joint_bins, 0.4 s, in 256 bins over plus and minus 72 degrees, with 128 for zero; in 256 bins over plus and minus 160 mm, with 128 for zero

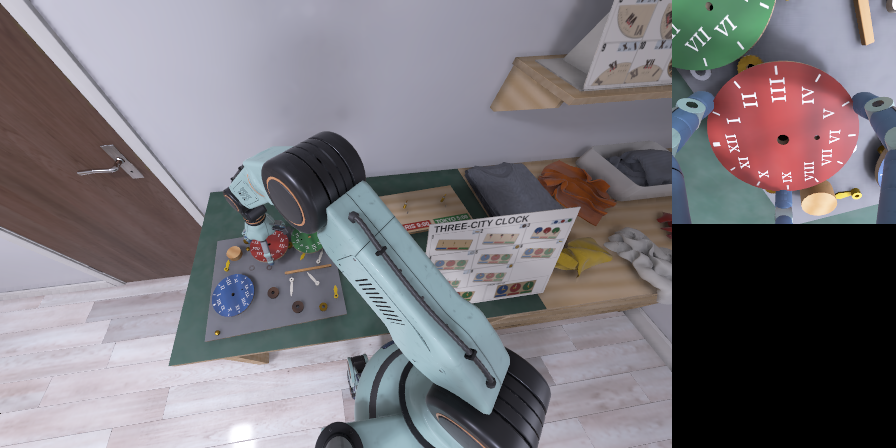R joints -40 51 81 -4 45 -87, 447 384 54, 0 0 -100, -64 77 1, 126, tips 0 -73 147, 62 36 147, -60 34 147. Torso joints 313. Base. Head -7 56. Camera 40 201 733, 56 -7 -83, -13 -99 0

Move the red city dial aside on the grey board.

128 129 128 128 127 128 200 128 128 128 128 128 128 127 127 128 128 128 128 128 128 128
